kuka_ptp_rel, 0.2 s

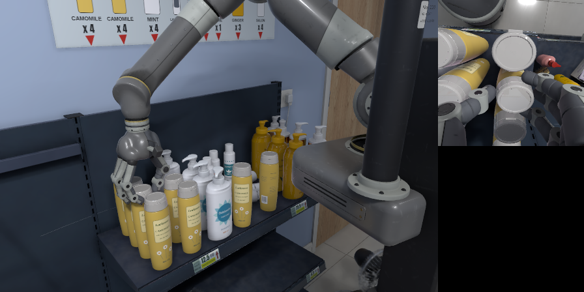R joints -32 43 26 97 -37 52 -52, 420 454 206, -1 3 -100, -27 96 3, 60, tips 0 -37 175, 30 25 175, 0 47 179, -30 24 175. Torso joints 892. Base. Camera -368 568 601, 86 -38 -33, -41 -91 -3

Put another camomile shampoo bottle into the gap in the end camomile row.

PTP_REL {A1 -0.06, A2 0.10, A3 -0.02, A4 -0.09, A5 -0.02, A6 -0.02, A7 0.04}
GRIP(76.7)
SET_thumb({thumb_x 0.0, thumb_y -10.6, thumb_z -0.1})
SET_index({index_x 0.0, index_y 17.8, index_z 1.7})
SET_middle({middle_x 0.0, middle_y 8.6, middle_z 0.0})
SET_ring({ring_x 0.0, ring_y 19.0, ring_z 1.7})
